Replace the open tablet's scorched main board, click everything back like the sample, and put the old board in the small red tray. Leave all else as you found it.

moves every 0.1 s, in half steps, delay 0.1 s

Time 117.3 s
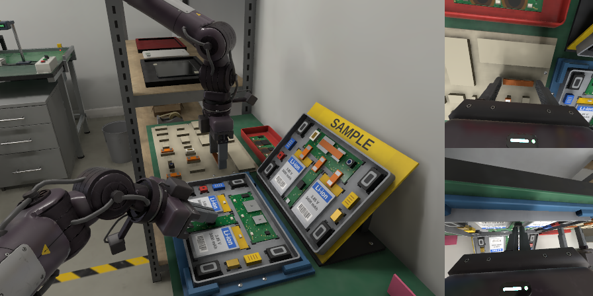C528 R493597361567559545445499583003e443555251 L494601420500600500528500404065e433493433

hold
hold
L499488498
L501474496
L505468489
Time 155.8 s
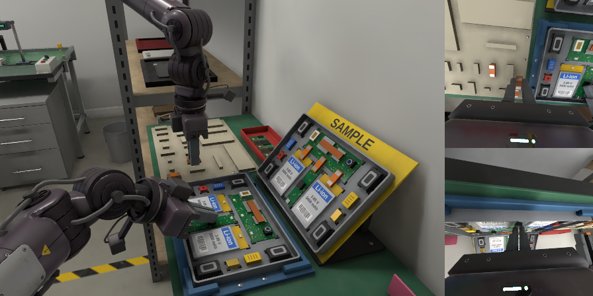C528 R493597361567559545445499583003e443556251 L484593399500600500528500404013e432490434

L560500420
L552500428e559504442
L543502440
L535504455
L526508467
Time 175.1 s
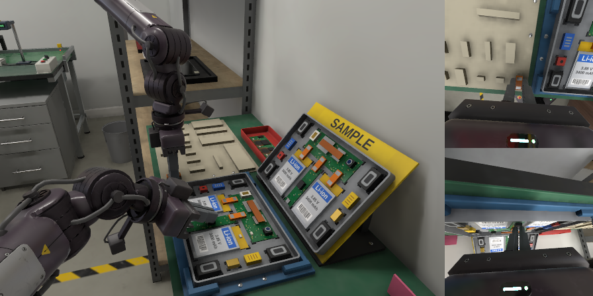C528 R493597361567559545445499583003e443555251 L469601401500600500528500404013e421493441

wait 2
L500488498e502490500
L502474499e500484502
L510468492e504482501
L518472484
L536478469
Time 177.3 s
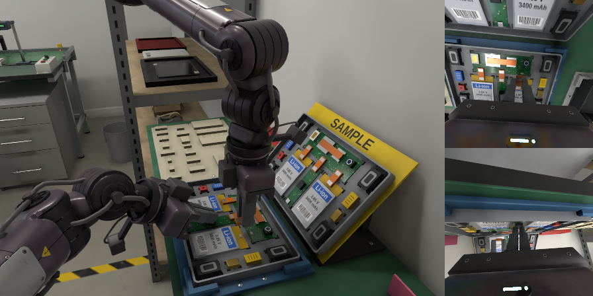C528 R493597361567559545445499583003e443556251 L508594352499600500528500404013e458496397

L500508500
hold
hold
hold
hold
hold
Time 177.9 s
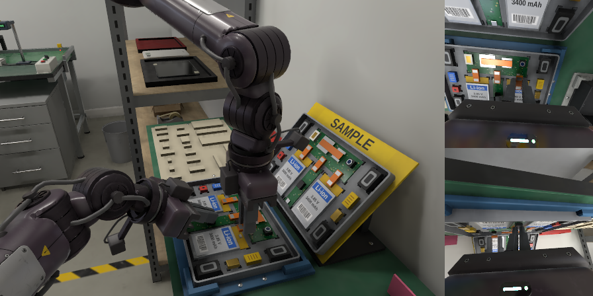C528 R493597361567559545445499583003e443556251 L508596352500600500528500404013e459496396

L497500503
hold
hold
hold
L500508502
L500518502
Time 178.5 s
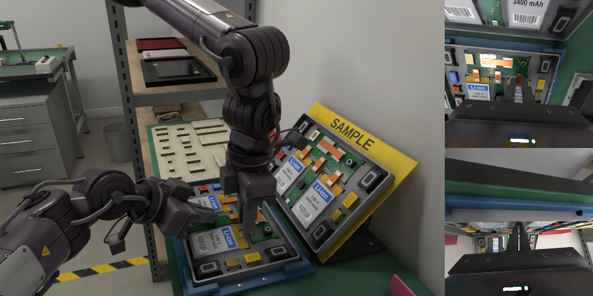C528 R493597361567559545445499583003e443556251 L508596352500600500528500404013e458496397

L500520502
L500514500
L500508500
L500508502
L498512501
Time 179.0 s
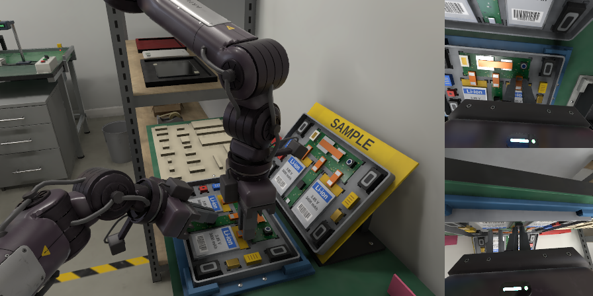C528 R493597361567559545445499583003e443556251 L508600352500600500528500404013e458499396

L498516501
L498524501
L498530501
L498536501
L498536501
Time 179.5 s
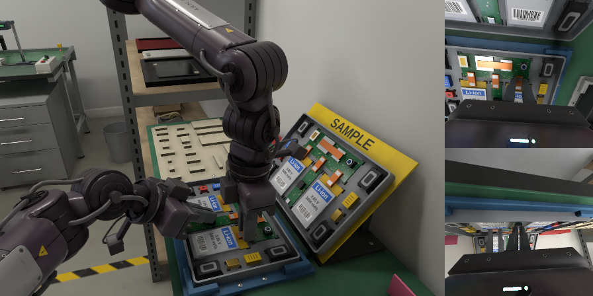C528 R493597361567559545445499583003e443555251 L508601352500600500528500404013e459499395

L498538501
L498536501
L498524501
L498514501
L498504501
L498496501
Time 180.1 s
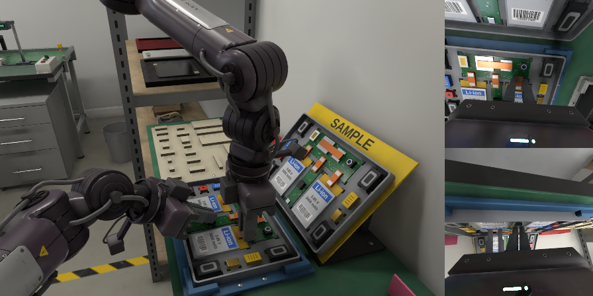C528 R493597361567559545445499583003e443556251 L508601352500600500528500404013e458499395

hold
L498494501
L498494501500502500500
hold
hold
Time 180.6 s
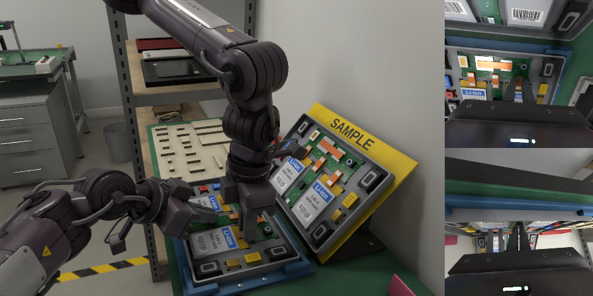C528 R494597361567559545445499583003e443556251 L508601352500600500528500404013e458499396

L498496501
L498498501500500500510
L498500501500500500508
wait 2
R497524495 L500498502
R497512495 L500488500
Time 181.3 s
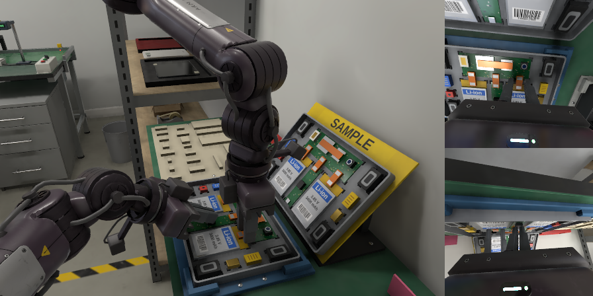C528 R493597361567559545445499583003e443555251 L508600352500600500528500404023e458499396

R495500495 L498476501
R495488495 L493468511
R494476492 L489464522500502500540
R491462486 L479466538500500500540
R492458473500502500540e513492478 L471470553500500500540
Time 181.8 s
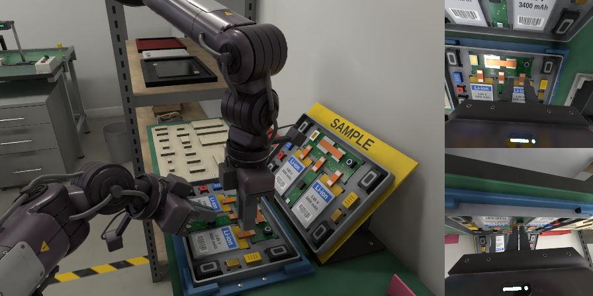C528 R492594359566561544445500583003e444555249 L507593356500600500528500404021e456494403

R496456458500502500540 L468472564500500500540
R499456444500500500540 L467470570500500502540
R502460441500500500540 L466464566500500502540e464468557
R501468445500500500540e499486469 L463460559500500500540e466458549
R500474455500500498540e500478457 L468458550502500500540e468454540
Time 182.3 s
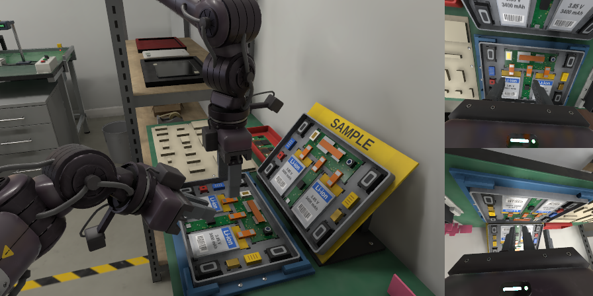C528 R492582346566562543445500584028e445551236 L499584373500600500528500404061e446486420

R500480465500500498540 L471458543500500500540e470464532
R500486475500500500540 L478464532500500500540
R499494485500500500540 L482474525500500502526
R499496494500500500540 L488480516
R499498498500500500532 L491490510e495484503
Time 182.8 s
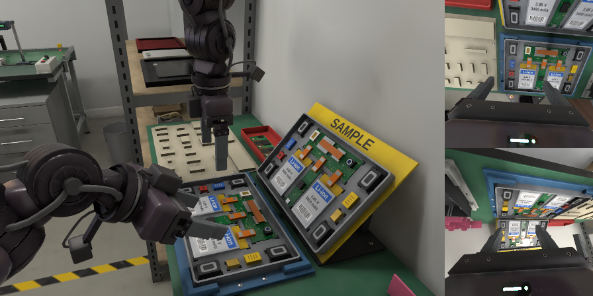C528 R492578339566561544445500583086e445547230 L493575383500600500528500404110e439479428

L495494505
hold
hold
hold
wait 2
R494498501 L497500497
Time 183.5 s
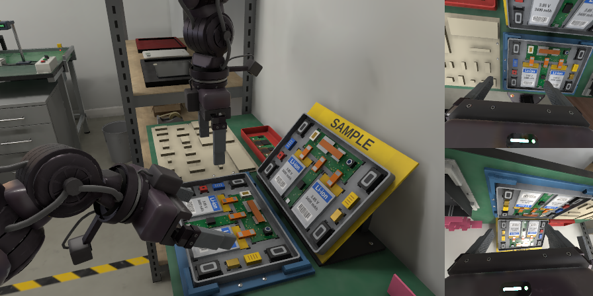C528 R493578339566561544445500583110e445547229 L492574384500600500528500404110e439477428

hold
hold
hold
hold
hold
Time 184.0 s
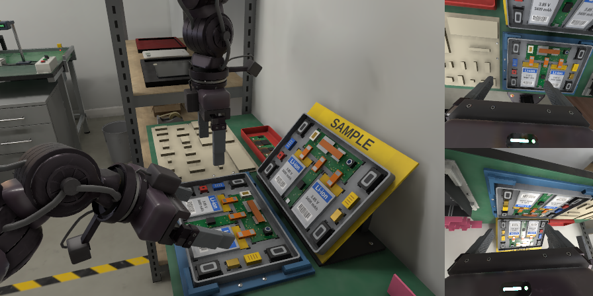C528 R492578339566561544445500583110e445547230 L492574384500600500528500404110e439477428

hold
hold
hold
hold
hold
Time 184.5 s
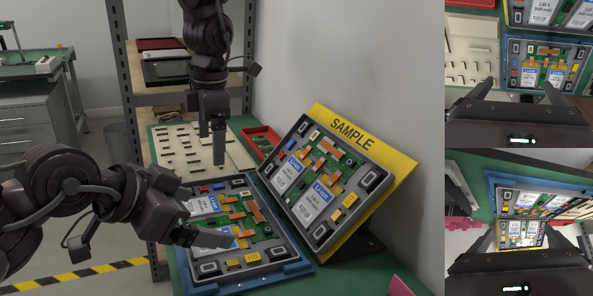C528 R492578339566561544445500583110e445547230 L492574384500600500528500404110e439477428

done
